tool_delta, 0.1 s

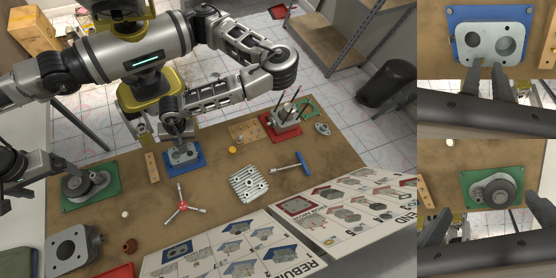R -409 511 132, 0 100 0, -88 0 -47, 110. L -103 640 307, 0 100 0, -99 0 -11, 18. Base. Camera 736, 0 89 45, 100 1 0

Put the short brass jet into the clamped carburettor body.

R500500500 L507528499500500450502 B500500500
